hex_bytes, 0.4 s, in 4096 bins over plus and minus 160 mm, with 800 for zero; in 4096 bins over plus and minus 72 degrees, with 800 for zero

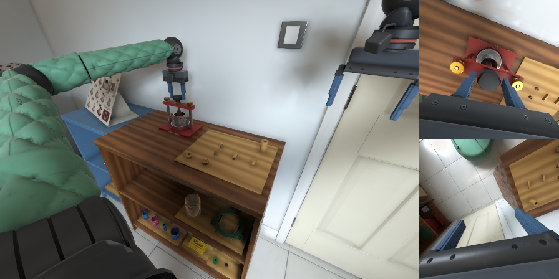R 349 151 375, 0 100 0, -74 0 68, 110. L -158 276 824, 0 100 -1, 92 -1 -40, 57. Camera 1261, 0 54 84, 100 0 0

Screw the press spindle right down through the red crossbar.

8007FF8008008008000007FF7FB7FA8038113047B4
